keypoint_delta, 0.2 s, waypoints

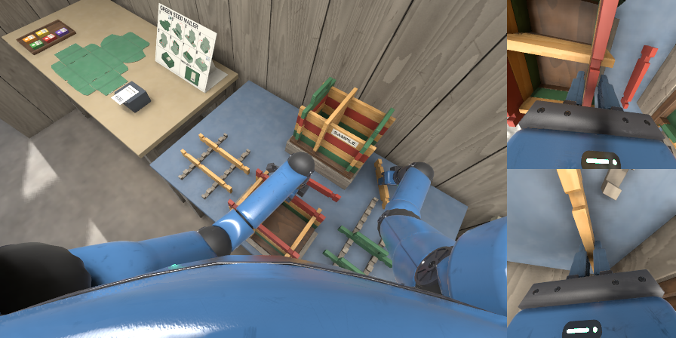R 554 891 412, 2 95 30, -100 0 8, 14. L 133 786 310, 0 100 0, 64 0 77, 28. Base. Head 0 62. Camera 927, 0 88 47, 100 0 0

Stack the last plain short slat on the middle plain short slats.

R500500500486499500514499498 L500500500500500500500500500 B500500500
